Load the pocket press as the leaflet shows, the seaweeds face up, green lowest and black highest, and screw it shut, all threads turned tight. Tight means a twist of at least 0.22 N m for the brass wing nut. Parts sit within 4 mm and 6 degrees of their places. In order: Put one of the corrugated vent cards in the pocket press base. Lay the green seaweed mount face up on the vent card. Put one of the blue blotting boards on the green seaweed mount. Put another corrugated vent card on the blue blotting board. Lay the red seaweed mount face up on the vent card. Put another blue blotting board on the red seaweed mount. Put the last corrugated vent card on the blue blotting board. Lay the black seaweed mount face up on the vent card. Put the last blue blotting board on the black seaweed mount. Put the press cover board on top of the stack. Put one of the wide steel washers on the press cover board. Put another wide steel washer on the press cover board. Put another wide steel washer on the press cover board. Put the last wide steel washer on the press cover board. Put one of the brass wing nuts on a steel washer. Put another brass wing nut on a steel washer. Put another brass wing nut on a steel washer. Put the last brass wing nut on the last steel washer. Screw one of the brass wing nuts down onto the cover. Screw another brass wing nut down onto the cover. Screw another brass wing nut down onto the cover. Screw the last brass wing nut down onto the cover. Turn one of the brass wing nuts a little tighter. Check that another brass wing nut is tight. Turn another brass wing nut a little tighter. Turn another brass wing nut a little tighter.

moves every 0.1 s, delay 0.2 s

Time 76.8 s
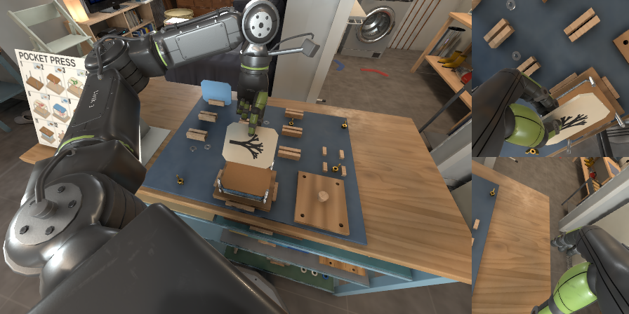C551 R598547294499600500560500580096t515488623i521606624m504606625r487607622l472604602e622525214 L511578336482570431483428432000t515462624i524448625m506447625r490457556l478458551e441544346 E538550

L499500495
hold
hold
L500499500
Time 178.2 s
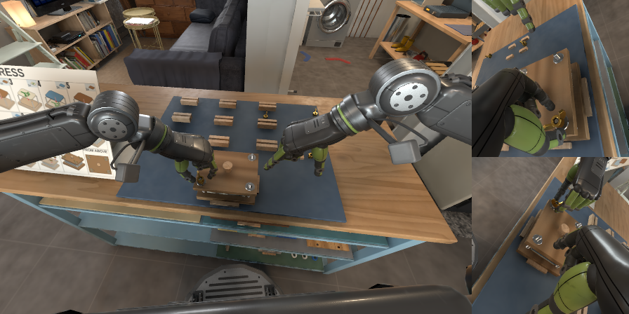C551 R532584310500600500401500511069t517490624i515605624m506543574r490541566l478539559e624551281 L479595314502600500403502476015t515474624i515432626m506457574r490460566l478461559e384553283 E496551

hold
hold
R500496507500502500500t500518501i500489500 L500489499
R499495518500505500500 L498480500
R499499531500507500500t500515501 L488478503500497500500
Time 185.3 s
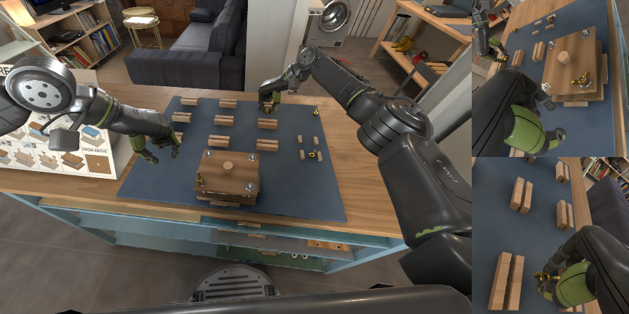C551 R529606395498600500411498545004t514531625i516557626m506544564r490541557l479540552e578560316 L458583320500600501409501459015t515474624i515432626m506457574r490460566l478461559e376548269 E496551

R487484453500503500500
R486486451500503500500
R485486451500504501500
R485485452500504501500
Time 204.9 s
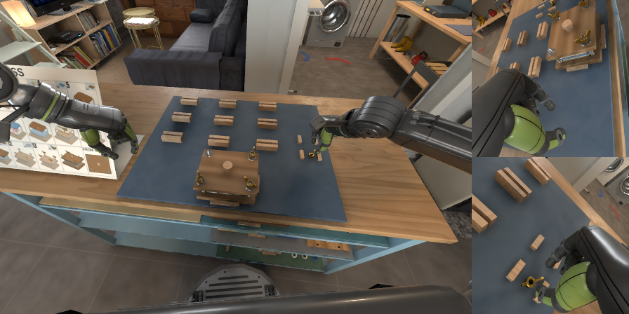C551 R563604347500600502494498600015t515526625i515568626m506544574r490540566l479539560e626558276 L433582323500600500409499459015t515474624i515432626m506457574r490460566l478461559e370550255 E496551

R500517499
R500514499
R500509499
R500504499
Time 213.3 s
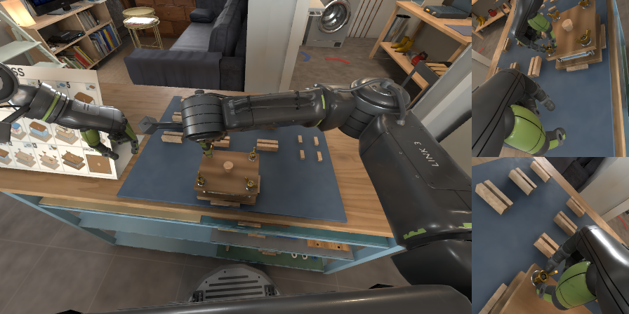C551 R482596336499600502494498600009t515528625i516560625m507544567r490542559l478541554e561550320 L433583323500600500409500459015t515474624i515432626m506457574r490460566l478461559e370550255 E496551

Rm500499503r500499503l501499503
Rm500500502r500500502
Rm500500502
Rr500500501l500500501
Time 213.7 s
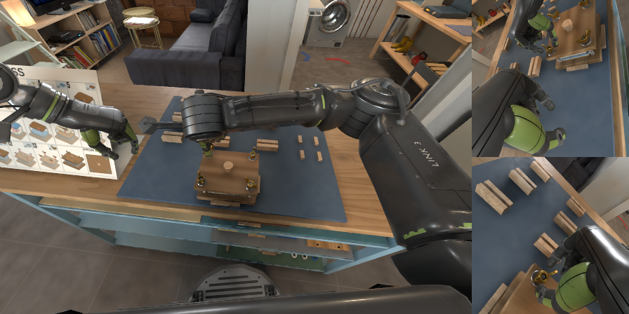C551 R482596336499600502494498600015t515525624i515568625m507542572r490540565l479539559e561550320 L433583323500600500409500459015t515474624i515432626m506457574r490460566l478461559e370550255 E496551

Rm500501502
Rt501501500
hold
R501498499
R501492499
R501484499
R501478499
R501475499
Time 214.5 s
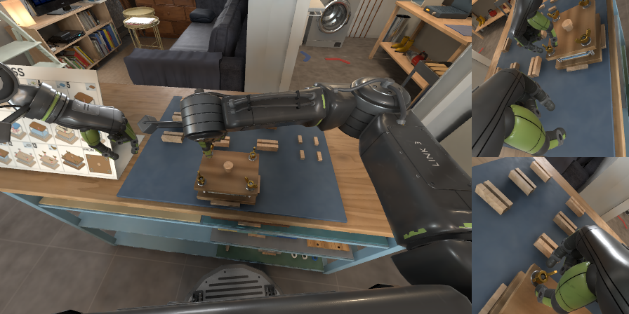C551 R482595336499600502494498600015t515526624i515568625m507543574r490540566l478539560e561550320 L433583323500600500409500459015t515474624i515432626m506457574r490460566l478461559e370550255 E496551

R501478499
R501484499
R501492499
hold
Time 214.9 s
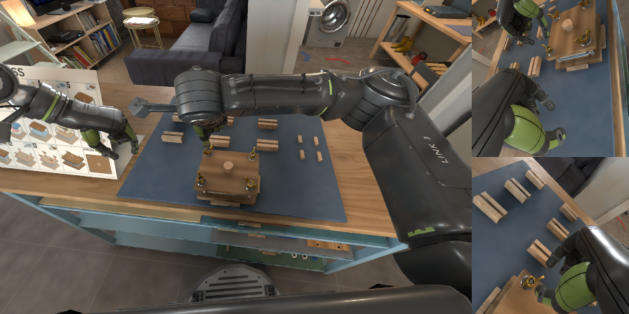C551 R482585336499600502494498600015t515526624i515568625m507543574r490540566l478539560e561545320 L433583323500600500409500459015t515474624i515432626m506457574r490460566l478461559e370550255 E496551

hold
B499501499
B494508489
B486520472
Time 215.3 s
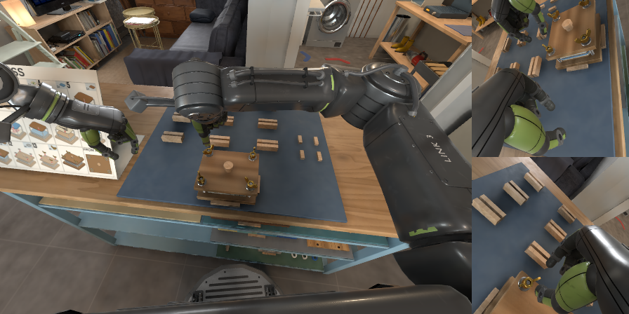C551 R482584336499600502494498600015t515526624i515568625m507543574r490540566l478539560e560544320 L433583323500600500409499459015t515474624i515432626m506457574r490460566l478461559e370550255 E496551

B479531455
B476537448
B477535451
B483525465
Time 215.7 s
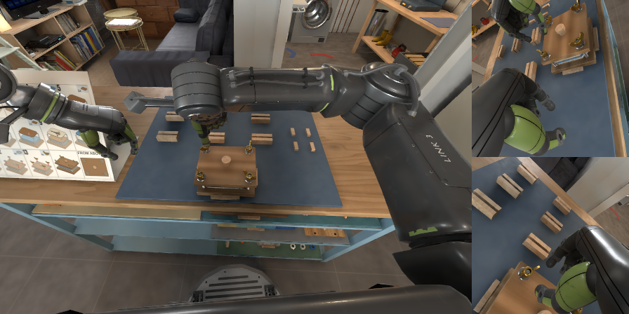C551 R482584335499600502494498600015t515526624i515568625m507543574r490540566l478539560e559544322 L433582322499600500409499459015t515474624i515432626m506457574r490460566l478461559e370550253 E496551

B492511484
hold
hold
hold
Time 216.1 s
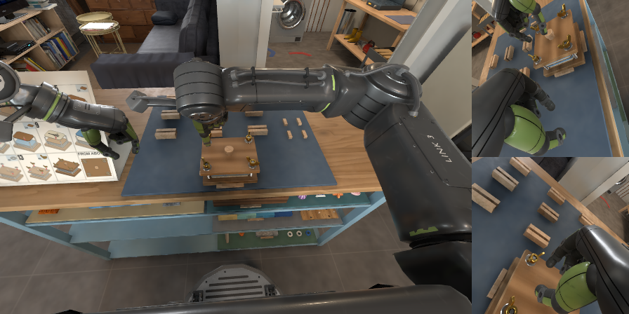C551 R483583336500600502494498600015t515526624i515568625m507543574r490540566l478539560e563544321 L434583323500600500409500459015t515474624i515432626m506457574r490460566l478461559e372550257 E496551

hold
hold
R499498498
hold
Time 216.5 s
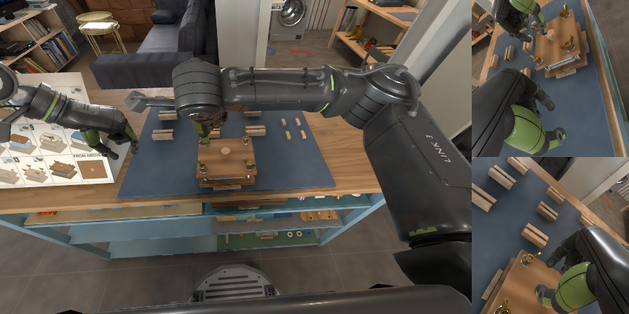C551 R482584336499600502494498600015t515526624i515568625m507543574r490540566l478539560e560544320 L433583323500600500409500459015t515474624i515432626m506457574r490460566l478461559e370550255 E496551

R503499501500500500500
hold
hold
Lt515494500i499489501m500498504r500500501
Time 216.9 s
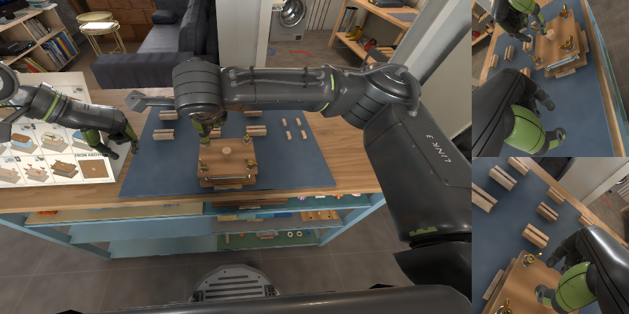C551 R482584336500600502494498600015t515526624i515568625m507543574r490540566l478539560e560544320 L433583323500600500409499459015t515474624i515432626m506457574r490460566l478461559e370550255 E496551

Lt538476492i500465497m498489532r500500516l501502505
Lt549457477i507439483m497446551r496474548l497493529
R501499499 Lt536443462i507443475m495402529r492422546l486458544
Lt504442455i509462476m500402495r493402516l477424525
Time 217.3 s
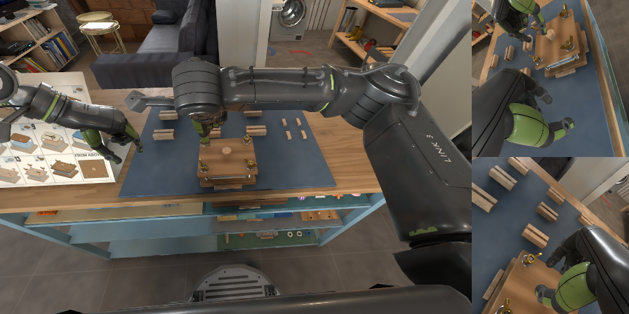C551 R482584336500600502494498600015t515526624i515568625m507543574r490540566l478539560e560544320 L433583323500600500409500459015t542462622i515409626m505454594r490461576l479462563e370550255 E496551

Lt487460469i507482484r497425487l483428500
Lt490482486i504496496m503488492r500468482l494458485
Lt496498500i498511511m501507505r500491493l500489492
Lt499514510i491540527m499547521r500514509l500505503
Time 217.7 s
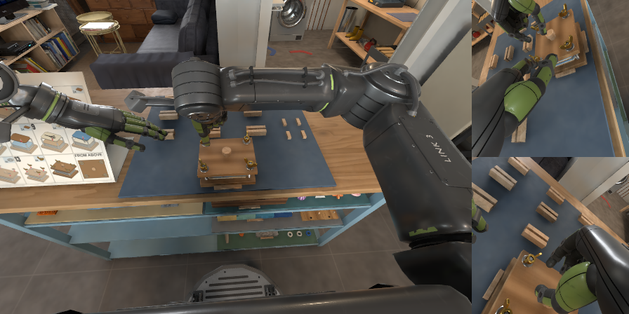C551 R482584336500600502494498600015t515526624i515568625m507543574r490540566l478539560e560544320 L433583323500600500409499459030t559399576i525359599m504349605r483364605l459388595e370550255 E496551

Lt490528513i491571527m500588500r503567515l507540513
Lt478541508i495578514m502589468r507596483l516572493
Lt468545496i499552502m503557453r507576455l517567468
Lt477531493i501522497r504534450l519534458
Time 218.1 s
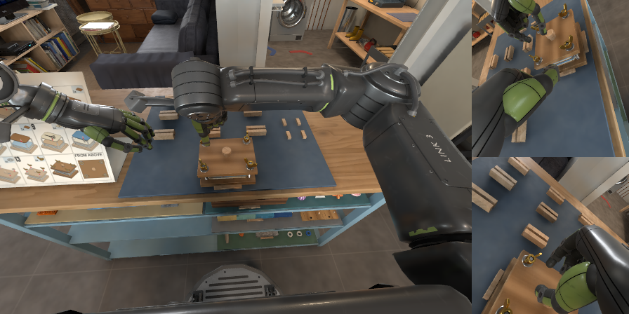C551 R482584336500600502494498600015t515526624i515568625m507543574r490540566l478539560e560544320 L433583323500600500409499459000t551416587i516411628m504421621r484403619l461408603e370550255 E496551

Lt485519496i500504499
Lt494506498i500501500m500501494r500501492
Lt496503498i501506498m500500495l501500497
Rt514504501i500508501m499499504r500500501 Ll501500498
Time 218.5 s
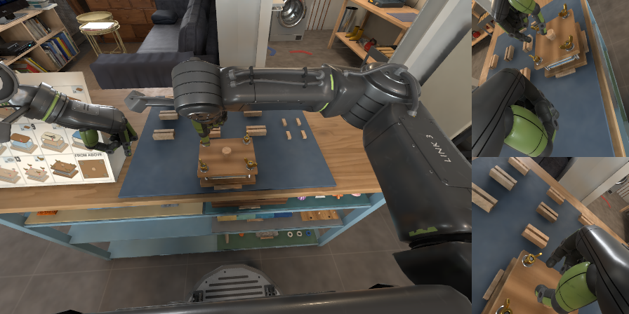C551 R482584336500600502494498600015t515526624i515568625m507543574r490540566l478539560e560544320 L433583323500600500409500459000t524454582i516447626m506456579r490460567l477461562e370550255 E496551

Rt539524492i500534497m498509530r500500517l500499506 Lt499501499
Rt550544477i503559484m496551551r497526548l496508530
Rt536558461i507559476m497596532r492578547l487543544 Li500501500
Rt503559455i509541475m500595501r493598516l480578522 Li500501500
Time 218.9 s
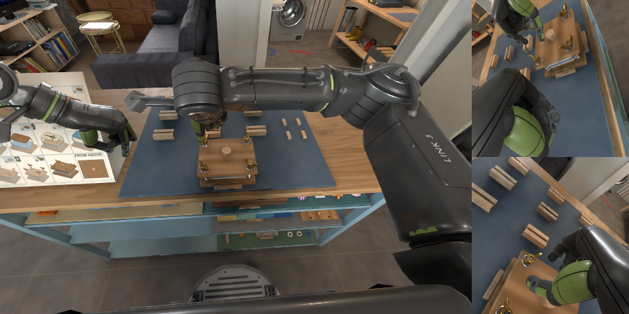C551 R482584336500600502494498600015t542537622i515589625m505545593r490539576l479538563e560544320 L433583323500600500409500459000t521456580i518452624m506456574r490460566l478461560e370550255 E496551

Rt493537469i509519485r496575487l484571499 Li499500500
Rt489518486i505504497l494534489 Li500499500
Rt494502500i499488511m500500499r500509493l498510493 Li500499500
Rt495487510i491459526m499458517r500486509l500494504
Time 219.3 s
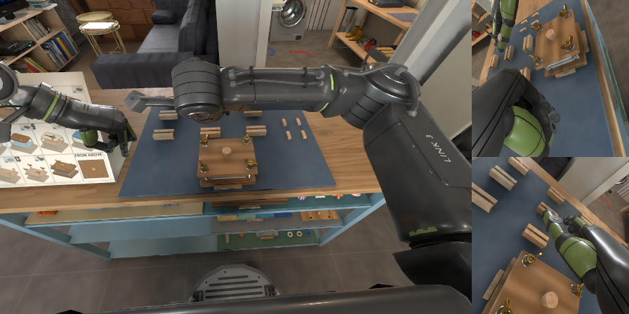C551 R482584336500600502494498600028t561601574i526642599m504647609r483638604l460615593e560544320 L433583323500600500409500459000t521456580i517454624m506456574r490460566l478461559e370550255 E496551

Rt489473514i491429526m500412502r504433515l506464511
Rt479460509i495422512m502407466r507404483l516429493 Li500498501
Rt469455496i499447501m502441454r506424455l516435467
Ri501478497r504466450l507461460
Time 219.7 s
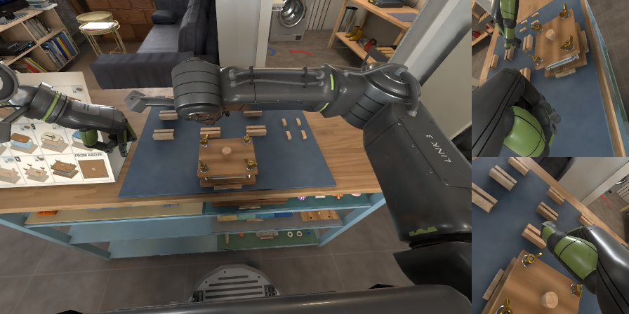C551 R482584336500600502494498600000t551584587i517589628m504580622r485597620l463592603e560544320 L433583323500600500409500459000t521456580i518454624m506456574r490460566l478461559e370550255 E496551

Rt486481495i500495499l505491472
Rt494494500
R501498499500499500500t497497499i500495499m501500495l501500495 L502498499500500499500
R504495500501495501500l501500498 L510496501502502495500
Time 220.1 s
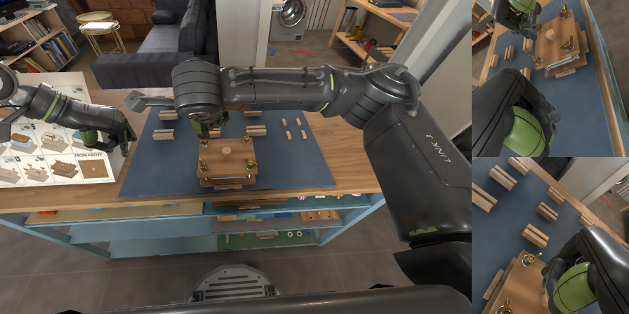C551 R482584336500600502494498600000t524546582i517552626m506544579r490540567l477539563e560544320 L433583323500600500409500459000t521456580i518452624m506456574r490460566l478461559e370550255 E496551

R509493501503489501500 L519494503504504491500
R517496504505482501500m500500499 L533497506505506487500
R523500507506477502500 L544502509505507484500
R530504510506472503500 L549506510505508483500
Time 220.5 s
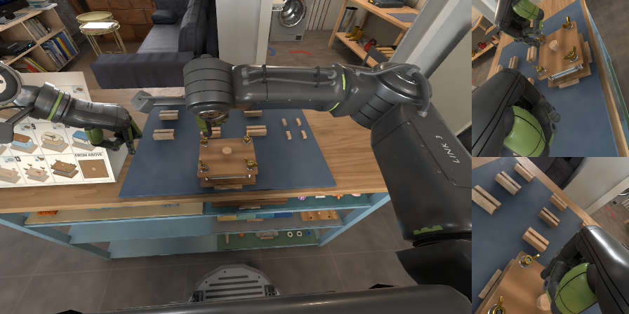C551 R484582337499600505482495598000t522544581i517548624m507544575r490540566l478539560e564544319 L439581324509600503408509463000t521456580i518452624m506456574r490460566l478461559e371551256 E496551

R533506512506469504500 L548507511505508483500
R533506511506467505500e564516471 L547507510505507482500e511517522
R533506511506467505500 L546507510505507482500
R531505510505469506500 L542506509504507483500
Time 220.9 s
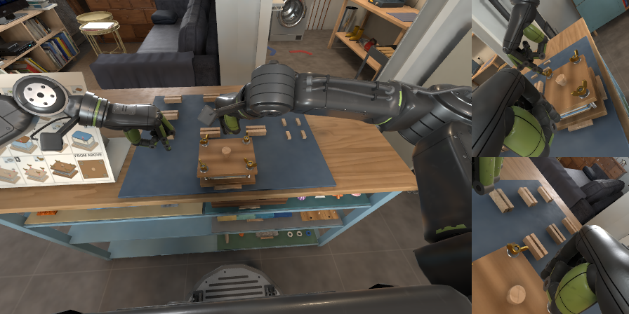C551 R496584341490599512444485582000t521544581i517548624m506544575r490540566l478539560e587550313 L460584329534594508409535476000t521456580i518452625m506456574r490460566l478461559e373556264 E496551

R528504510504471506500 L539506509503507484500
R525504510504474506500 L539507509503506484500
R523503509504476506500 L541507509503506484500e526533522
R518505506503481504500 L534508508502506486500e525530518
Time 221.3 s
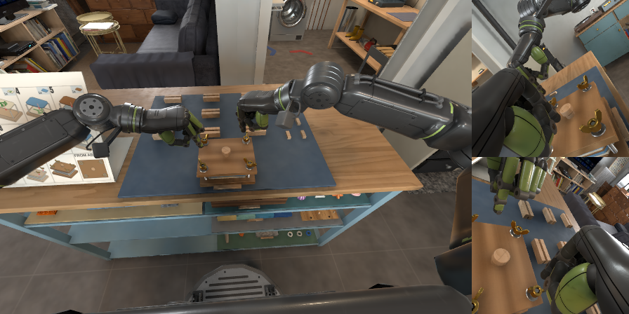C551 R508586346477597511417474549000t521544581i517548624m506544575r490540566l478539560e607555301 L478587334556582508419557487000t521456580i518452625m506456574r490460566l478461559e380566274 E496551

R511507503502487503500 L523511505502504491500
R505507501501493501500 L511509502501502495500
L503503500
hold
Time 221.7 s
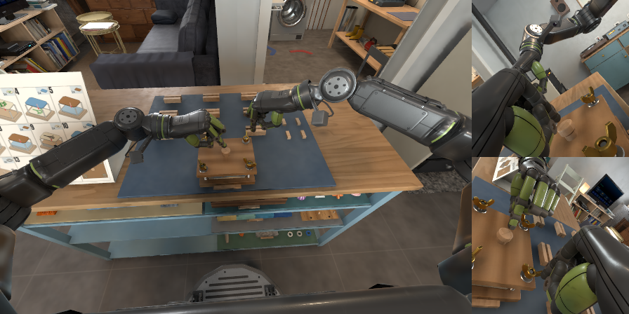C551 R514589349469595508409467527000t521544581i517548624m506544575r490540566l478539560e611560296 L492591337570571505429570495000t521456580i518452625m506456574r490460566l478461559e389578281 E496551

hold
hold
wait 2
R498499498
L499499499
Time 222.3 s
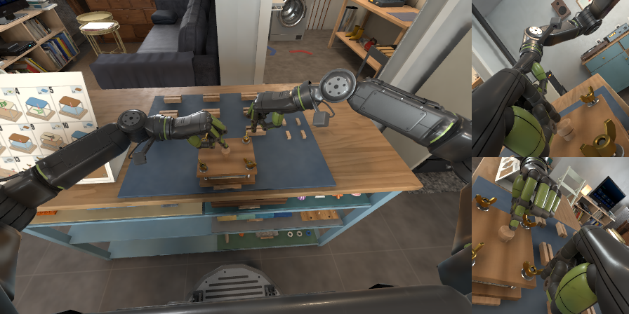C551 R514589349469595508409468526000t521544581i517548624m506544575r490540566l478539560e611560296 L492591337571571505430571495000t521456580i518452625m506456574r490460566l478461559e391580282 E496551

hold
hold
hold
L500501499
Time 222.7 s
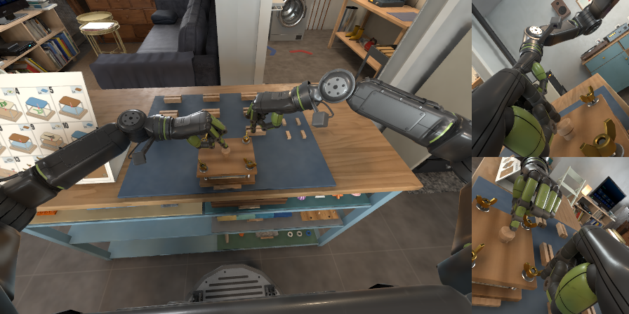C551 R514589349469595508409468526000t521544581i517548624m506544575r490540566l478539560e611560296 L492591337571571505430571495000t521456580i518452625m506456574r490460566l478461559e391580282 E496551

L500503499
L500505499
L500506499
L500505499
hold
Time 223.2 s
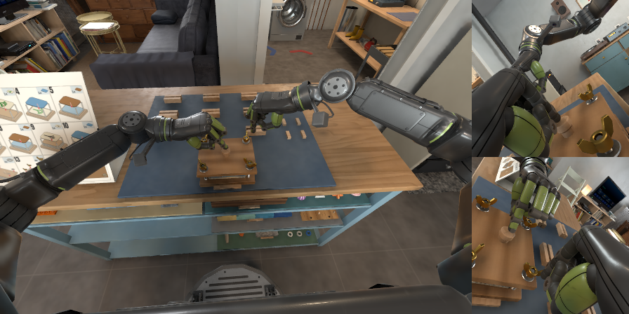C551 R514589349469595508409468526000t521544581i517548624m506544575r490540566l478539560e611560296 L492593337571571505430571495000t521456580i518452625m506456574r490460566l478461559e391581281 E496551

Li500501499
hold
Li499502499
R500504500 L501503499i499500500
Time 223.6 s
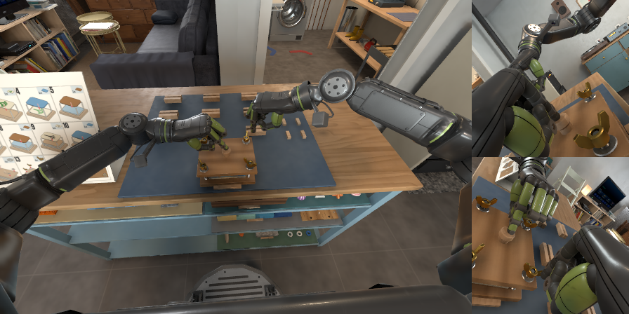C551 R514589349469595508409468526000t521544581i517548624m506544575r490540566l478539560e611560296 L492594337571570505430571495000t521456580i517451625m506456574r490460566l478461559e391582281 E496551

R500511501501501501500 L500505499
R500514500 L500506499
R500513496 L501506499i500503499
R499508493 L501506499
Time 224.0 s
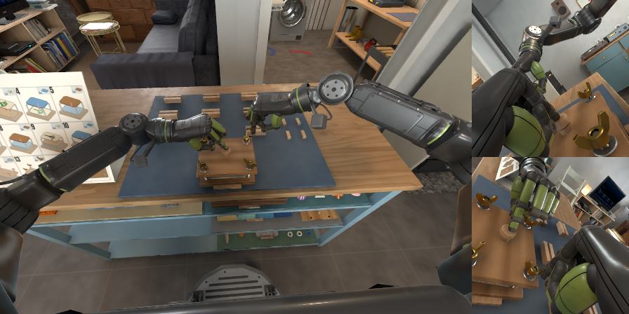C551 R514592349468594509409467526000t521544581i517548624m506544575r490540566l478539560e611562296 L492594337571570505430571495000t521456580i517450625m506456574r490460566l478461559e391582281 E496551

R497503491 Li500505498
R494500491 L501507499
R491499490 Li501506498
R489499492e497495504
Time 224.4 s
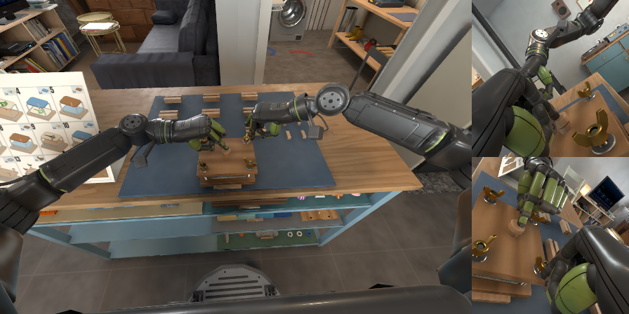C551 R513596347468594509409467526000t521544581i517548624m506544575r490540566l478539560e612563295 L491594337571570505430571495000t521456580i517449625m506456574r490460566l478461559e391582281 E496551

R486499496i500498500 Li501506498
R486499502 Li500505498
R487499507i500502501
R491499511
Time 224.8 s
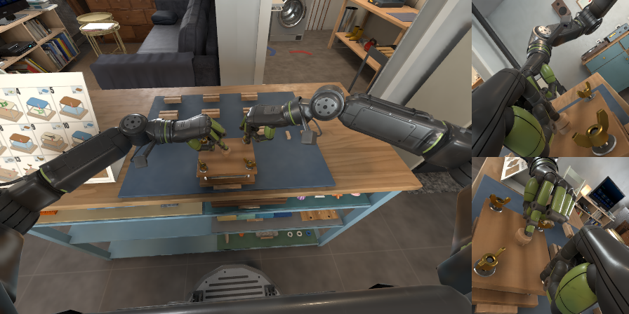C551 R508596344468594509409467527000t521544581i518544623m506544575r490540566l478539560e609562298 L491594338571570505430571495000t521456580i517450625m506456574r490460566l478461559e391582281 E496551

R495499513i499507502
R500499514i499505502
R505499514i499505502
R509499513 Li501505498
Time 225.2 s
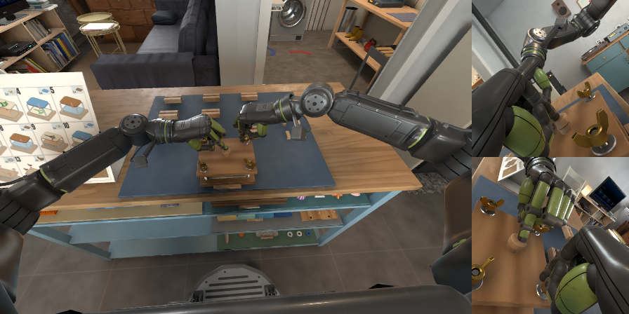C551 R505596348468594509409467526000t521543580i518545624m506544575r490540566l478539560e607563301 L491594338571570505430571495000t521456580i517451625m506456574r490460566l478461559e391582282 E496551

R512499511i499504501
R514499506
R515500501
R514500495 Li501506498
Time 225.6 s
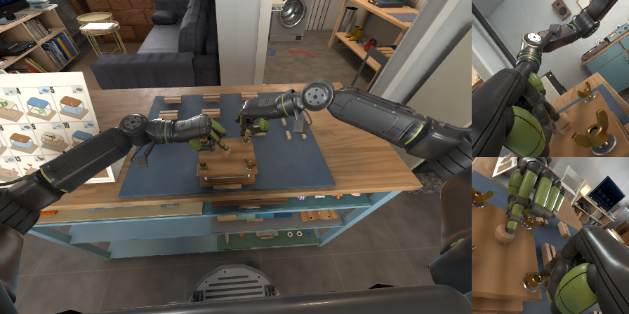C551 R508596353468594509409467526000t521544580i517550625m506544575r490540566l478539560e606564301 L492594338571570505430571495000t521456580i517451625m506456574r490460566l478461559e391582281 E496551

R511499490
R507499486i499500500
R502500485i500499500 Li501506497
R497500485i500498499
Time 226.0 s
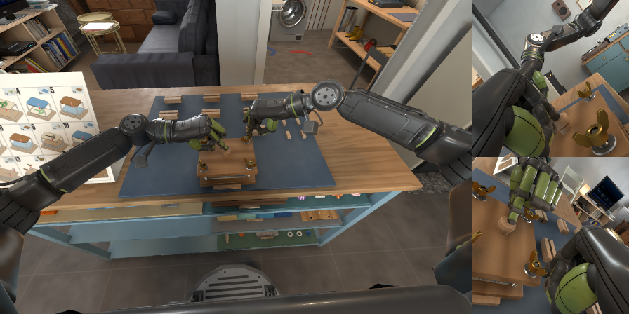C551 R513596351468594510410467527000t521544580i517551625m506544575r490540566l478539560e610564297 L492594337571570505430571495000t521456580i517450625m506456574r490460566l478461559e391582281 E496551

R492500485i500497499
R487500487 Li501505498
R485499494i500498500e494496507 Li500504498
R484499499i500499500 Li500504498
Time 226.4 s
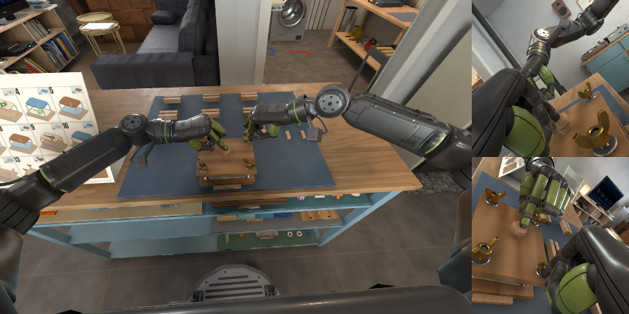C551 R512596345468594510410467527000t521544580i517549625m506544575r490540566l478539560e612563295 L491594337571570505430571495000t521456580i517451625m506456574r490460566l478461559e391582281 E496551

R485499505i500501501 Li500503499
R489499509
R493499512 Li500503499
R498499514
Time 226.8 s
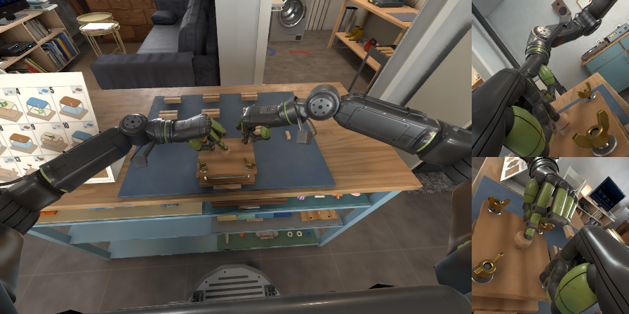C551 R507596345468594509409467527000t521544580i518543623m506544575r490540566l478539560e609563299 L491594338571570505430571495000t521456580i517451625m506456574r490460566l478461559e391582282 E496551

R503499515i499504501
R507499514
R511499512i499504501 L502508499
R514499508i499505502 Li501505498
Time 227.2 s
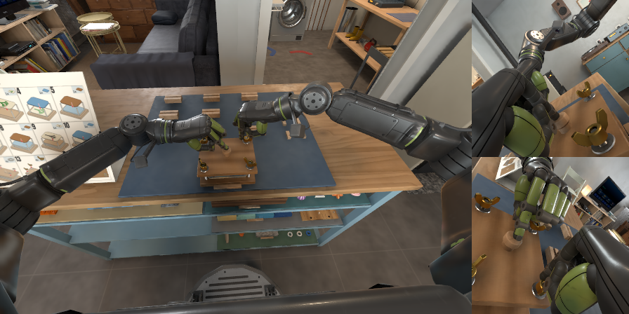C551 R505596350468594509409467526000t521543580i518545624m506544575r490540566l478539560e606563301 L492594338571570505430571495000t521456580i517449625m506456574r490460566l478461559e391582282 E496551

R516499504
R515500497i499504501 Li501507497
R513500492i499501500
R509500488i500499500
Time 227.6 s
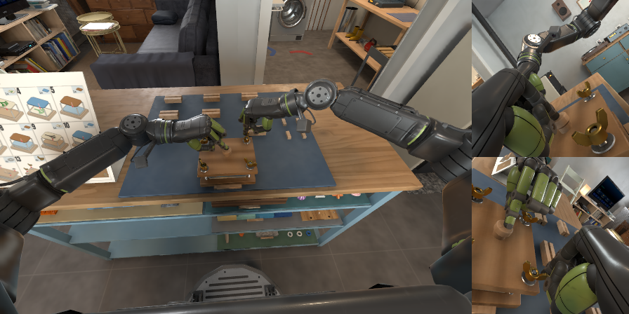C551 R510596353468594509409467527000t521544580i517550625m506544575r490540566l478539560e607564300 L492594338571570505430572495000t521456580i517449625m506456574r490460566l478461559e392583281 E496551

R504500486
R499500485i500498499 Li501505498
R494500485
R489500485 Li500504498
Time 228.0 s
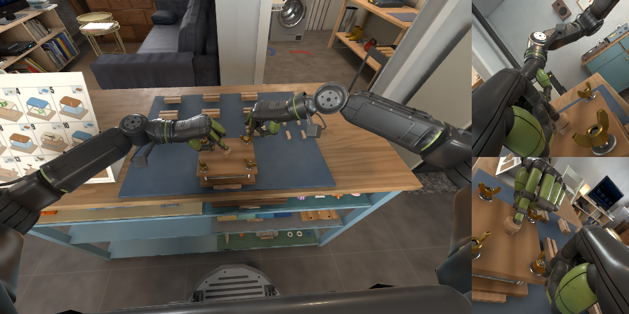C551 R514596349468594510410467527000t521544580i516552626m506544575r490540566l478539560e611564296 L492594337571570505430572495000t521456580i517451625m506456574r490460566l478461559e391583281 E496551

R486499491i500498500e496496505 L500508499i500503498
R484499496
R484499502i500499500
R487500508i499500500 Li500502499
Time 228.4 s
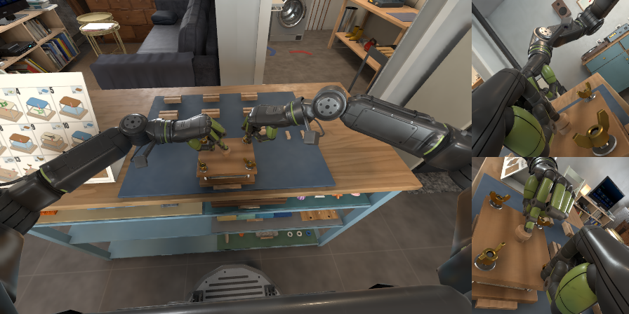C551 R510596345468594510410467527000t521544580i517547624m506544575r490540566l478539560e611563296 L491594338571570505430571495000t521456580i517451625m506456574r490460566l478461559e391582282 E496551

R491500512i499503501
R496499513i499505502
R501499515i499506502 Li500502499
R506499515i499506502
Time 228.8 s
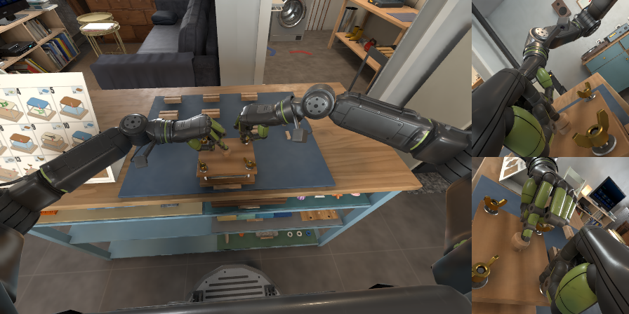C551 R505596347468594509409467526000t521544580i518541622m506544575r490540566l478539560e607563300 L491594338571570505430571495000t521456580i517450625m506456574r490460566l478461559e391583282 E496551

R509500514i499506502 L502507499
R512500511
R514499506i499505501
R515499499i500501500 L501508499
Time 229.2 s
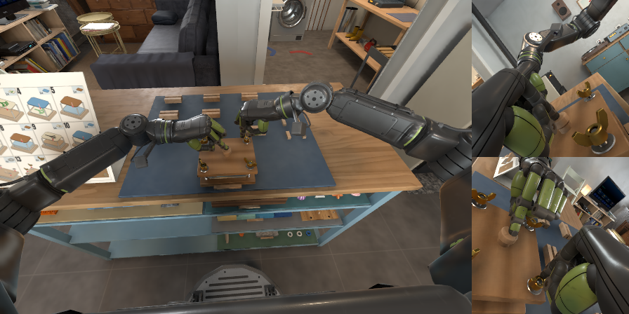C551 R507597352468594509409467526000t521544580i517550625m506544575r490540566l478539560e606564301 L492594338571570505430571495000t521456580i517449625m506456574r490460566l478461559e392583281 E496551

R514499493i500499500
R510500489
R505500487i500498499
R501499488i501495499
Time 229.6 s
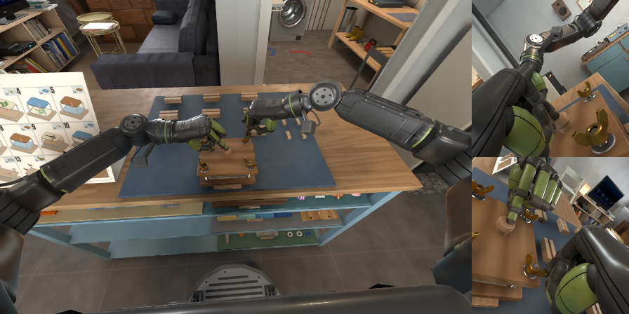C551 R513596352468594510410467527000t521544580i516553626m506544575r490540566l478539560e610564297 L492594338571570505430572495000t521456580i517449625m506456574r490460566l478461559e392583281 E496551

R498499490i501494498
Ri501492498
hold
Ri500499500
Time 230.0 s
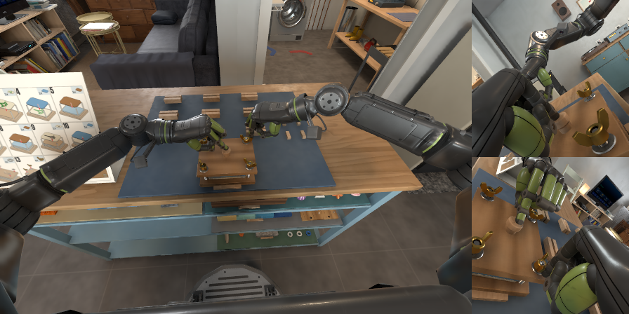C551 R514596348468594510410467527000t521544580i517551625m506544575r490540566l478539560e611564295 L491594337571570505430572495000t521456580i517450625m506456574r490460566l478461559e391583281 E496551

Ri500501500 L502508499
Ri500502501
Li500502499
R499500499i500501500 Li500502499
R498500497i499502501
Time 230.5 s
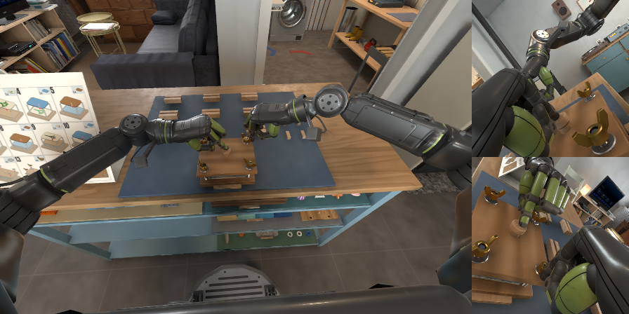C551 R513596347468594509409467527000t521544580i518546624m506544575r490540566l478539560e611564296 L491594338571570505430571495000t521456580i517450625m506456574r490460566l478461559e391583281 E496551

R497500495i499502501e501496500
R496499494i499502501
R496499495i499502501 Li500502499
R495499495i499503501 Li500502499
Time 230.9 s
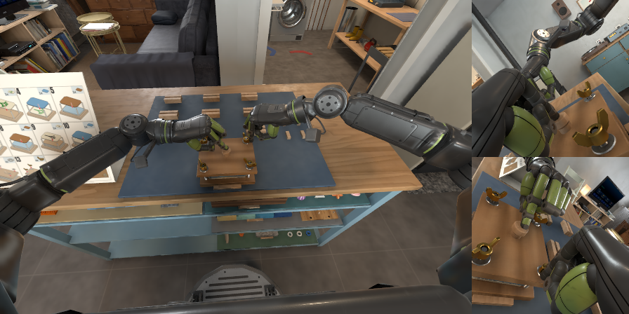C551 R512597346468594510410467527000t521544580i517547624m506544575r490540566l478539560e612564295 L491594338571570505430571495000t521456580i517450625m506456574r490460566l478461559e391583281 E496551

R494499495i499504501 Li500502499
R493499496
R493499498i499505501
R493499499i499505502
